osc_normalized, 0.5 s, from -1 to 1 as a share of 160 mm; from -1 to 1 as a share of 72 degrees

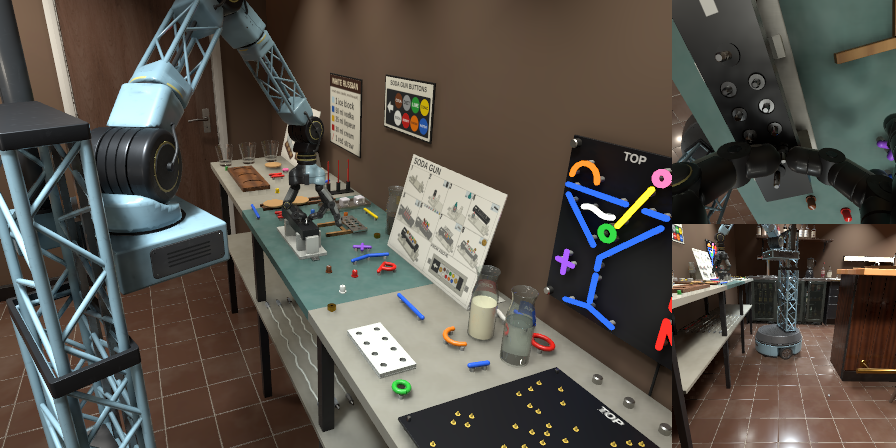R 648 235 994, -7 -9 -99, 77 -64 0, 5, tips 0 -16 157, 30 99 175, 0 12 160, -30 95 176. Base. Camera -242 -886 1554, 62 69 -37, 74 -67 0

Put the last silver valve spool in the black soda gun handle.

[0.000, 0.000, 0.000, 0.000, 0.000, 0.000, 0.86, 0.000, -0.034, 0.007, 0.000, 0.044, -0.025, 0.000, 0.047, 0.007, 0.000, 0.054, -0.026, 0.000, 0.000, 0.000]
